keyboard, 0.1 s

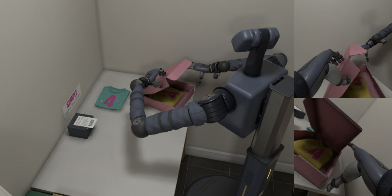R 288 1152 1619, -46 87 17, -81 -49 31, 96, tips 31 -22 119, 24 143 97, 4 153 102, -17 145 98, -40 123 85. L 91 1057 1457, 57 72 40, -22 60 -77, 62, tips 15 -8 125, 21 -86 126, 4 -84 125, -13 -81 122, -27 -82 109. Base. Camera 1264, 0 63 77, 100 0 0

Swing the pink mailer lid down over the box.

R> d1 f1 L> d1 f2 s1 x2
